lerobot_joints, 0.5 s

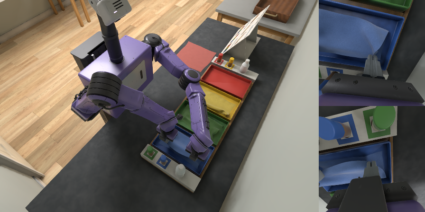R joints 147 0 29 123 -21 -37 152, 383 -88 876, 0 0 -100, -100 1 0, 2. L joints 78 -9 103 51 33 115 109, 549 -93 878, 0 0 -100, 100 -1 0, 2. Torso joints 710. Base. Camera 600 -436 1800, -33 45 -83, 83 56 -3
{"right_j1.pos": 147.3, "right_j2.pos": 0.2, "right_j3.pos": 29.2, "right_j4.pos": 122.6, "right_j5.pos": -20.5, "right_j6.pos": -37.1, "right_j7.pos": 151.7, "right_grip.pos": 2, "left_j1.pos": 78.1, "left_j2.pos": -8.5, "left_j3.pos": 103.0, "left_j4.pos": 51.2, "left_j5.pos": 33.4, "left_j6.pos": 115.3, "left_j7.pos": 108.7, "left_grip.pos": 2, "t1.pos": 709.8, "forward.pos": 0.0, "left.pos": 0.0, "turn_left.pos": 0.0}

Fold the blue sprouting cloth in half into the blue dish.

{"right_j1.pos": 146.6, "right_j2.pos": -0.1, "right_j3.pos": 27.4, "right_j4.pos": 123.9, "right_j5.pos": -22.4, "right_j6.pos": -33.7, "right_j7.pos": 150.5, "right_grip.pos": 0, "left_j1.pos": 77.1, "left_j2.pos": -11.0, "left_j3.pos": 103.1, "left_j4.pos": 48.4, "left_j5.pos": 33.0, "left_j6.pos": 113.4, "left_j7.pos": 109.5, "left_grip.pos": 4, "t1.pos": 709.8, "forward.pos": 0.2, "left.pos": 0.0, "turn_left.pos": 0.0}
